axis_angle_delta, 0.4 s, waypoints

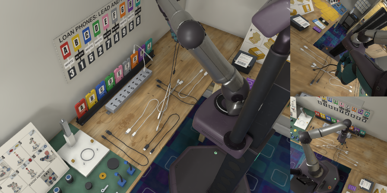R 441 -73 345, 13 2 -99, -98 -14 -13, 0, tips 18 43 105, 19 55 109, 7 45 63, -10 43 56, -22 42 51. Base. Camera -175 811 1168, 45 -47 -76, -72 -69 0

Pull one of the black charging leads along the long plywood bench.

position: 8.7 -9.0 -1.3; rotation: 0.15 -0.99 0.00 11.5; thumb: 0.2 1.1 -0.7; index: 0.3 -1.3 -0.9; middle: 0.0 -0.1 0.1; ring: 0.0 0.0 0.0; little: 0.1 -0.1 0.1
